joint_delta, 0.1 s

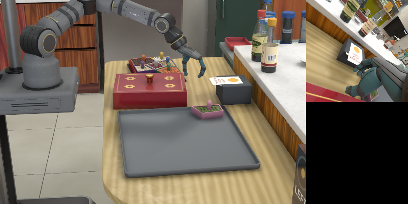R joints -52 64 -72 88 67 38 -7, 615 25 101, -1 1 -100, 92 -40 -1, 40, tips 13 13 105, 20 66 106, 6 66 105. Torso joints 477. Base. Camera 338 -1766 745, 6 92 -39, 100 -8 -1

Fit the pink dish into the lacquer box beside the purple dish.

R601556471427483540596499t500500500i500500500m500500500 B500500500
